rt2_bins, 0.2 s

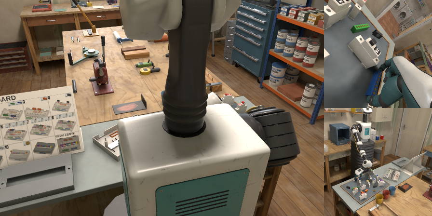R 537 -446 30, -21 -1 -98, 6 -100 0, 42, tips 15 8 125, 16 86 126, 6 43 72, -10 40 64, -21 39 57. Base. Camera -333 118 812, 82 -22 -53, -26 -97 -1

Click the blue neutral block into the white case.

0 128 128 140 128 128 128 183 128 131 126 128 126 126 128 128 126 128 128 126 128 129 127 128 128 128
